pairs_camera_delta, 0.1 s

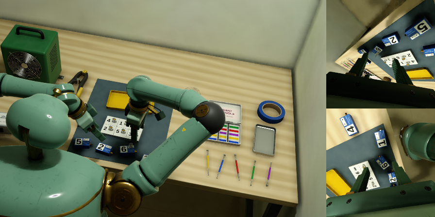R -90 81 1562, -8 70 71, -32 65 -69, 56. L -226 82 1555, 44 58 68, -43 -53 73, 60. Camera 1310, 9 -70 -71

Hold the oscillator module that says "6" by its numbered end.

R: position x=-19 y=+3 z=+26 rotation rx=+1.4 ry=-13.6 rz=-13.2 | L: position x=+34 y=+20 z=+28 rotation rx=+8.9 ry=+14.1 rz=+4.1
